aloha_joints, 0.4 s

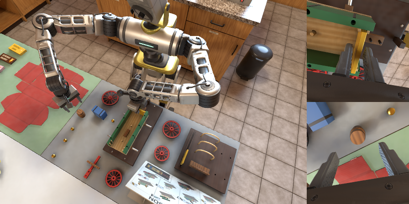R joints 110 57 -123 102 -83 72 -27, 439 -301 119, 0 0 -100, 92 -38 0, 70. L joints 104 23 -108 115 -83 73 -7, 347 44 142, 0 0 -100, -99 12 0, 20. Torso joints 383. Base. Camera 697 235 953, -45 -14 -88, -34 94 2
[1.817, 0.401, -1.885, 2.012, -1.449, 1.281, -0.130, 0.18, 1.913, 1.003, -2.155, 1.782, -1.447, 1.250, -0.474, 0.63, 0.383, 0.000, 0.000, 0.000]

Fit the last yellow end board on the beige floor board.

[1.892, 0.518, -1.847, 2.024, -1.363, 1.350, -0.066, 0.18, 1.913, 1.002, -2.155, 1.782, -1.446, 1.250, -0.473, 0.63, 0.382, 0.000, 0.000, 0.000]
